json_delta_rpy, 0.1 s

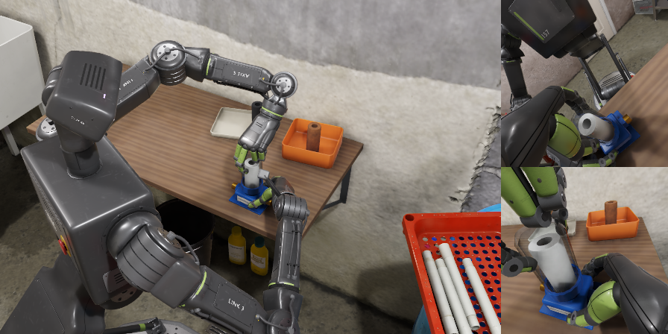R 459 9 28, -25 68 -69, 93 37 2, 63, tips 15 4 126, 24 83 126, 6 83 125, -10 43 56, -22 42 51. L 448 32 140, 0 0 -100, 98 21 0, 49, tips 16 -15 124, 24 -80 125, 6 -80 125, -10 -43 56, -22 -42 51. Base. Camera -158 -826 1063, 43 61 -67, 81 -58 -1

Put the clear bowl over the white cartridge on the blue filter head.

{"right": {"position": {"x": -0.1, "y": -0.4, "z": 0.0}, "grip": 0.50}, "left": {"position": {"x": 0.3, "y": -1.3, "z": -0.4}, "rotation": {"roll": 0.0, "pitch": 0.1, "yaw": -11.7}, "grip": 0.36}}
